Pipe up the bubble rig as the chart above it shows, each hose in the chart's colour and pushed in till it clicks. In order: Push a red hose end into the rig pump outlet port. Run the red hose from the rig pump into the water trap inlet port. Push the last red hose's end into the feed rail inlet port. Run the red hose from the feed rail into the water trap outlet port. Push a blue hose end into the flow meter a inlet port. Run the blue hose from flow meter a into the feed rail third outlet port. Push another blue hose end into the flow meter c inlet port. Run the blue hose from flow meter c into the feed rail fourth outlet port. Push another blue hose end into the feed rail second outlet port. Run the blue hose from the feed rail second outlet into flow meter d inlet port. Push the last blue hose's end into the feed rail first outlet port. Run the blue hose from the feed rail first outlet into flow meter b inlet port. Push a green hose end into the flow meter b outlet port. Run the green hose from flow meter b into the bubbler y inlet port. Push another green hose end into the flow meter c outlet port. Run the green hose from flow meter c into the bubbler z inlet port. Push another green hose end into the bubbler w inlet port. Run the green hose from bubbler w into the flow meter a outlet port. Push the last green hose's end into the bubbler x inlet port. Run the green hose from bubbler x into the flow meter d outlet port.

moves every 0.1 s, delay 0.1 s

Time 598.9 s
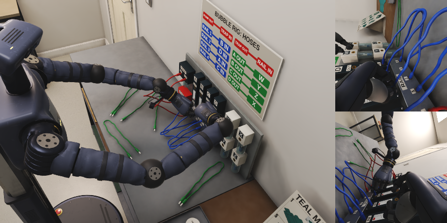C545 R541729468517579559433466565012t517528606i517566608m506544574r490541566l478539560e491704379 L534758501565569531456500590000t516462624i517446625m506455563r490457556l478459551e418718527

L511499510
L510500509
L510499510
L511500511
hold
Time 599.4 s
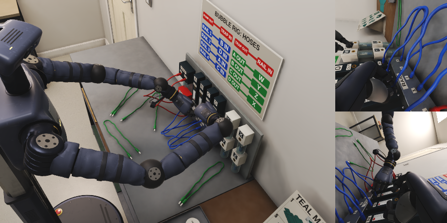C545 R541729468517579559433466565012t517528606i517566608m506544574r490541566l478539560e491704379 L535758501565569531457500590000t516462624i517446625m506455563r490457556l478459551e419717526

hold
L511500511
hold
L510500510t504462479
L505500506t503472486i505529484m500500502r500500502l501500501
L500500502t500493497i501507496m500501504r500501504l501501503
L499500500t499508501i498491500m500503508r500502508l501502507
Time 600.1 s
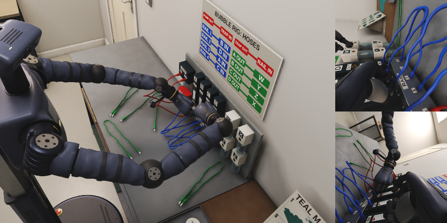C545 R541729468517579559433466565012t517528606i517566608m506544574r490541566l478539560e491704379 L535758501565569531457500590000t516462624i517446625m506455563r490457557l478459551e419717527

L498500499t499511501i498489500m500501508
Lt499511501i498489500r500501505
L497498498t500505500i499495500m500499503r500500502l500500502
L495492497t500501500
L490485496i500501500r500500501
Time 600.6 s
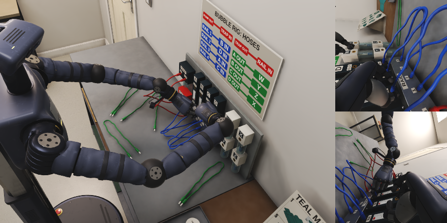C545 R542730468517579559433466565012t517528606i517566608m506544574r490541566l478539560e491704379 L534758501566568532456500590013t515473624i515433625m507456573r490460565l479461559e417718528

L481478492
L473474487
L464475483
L459479481
L462487482
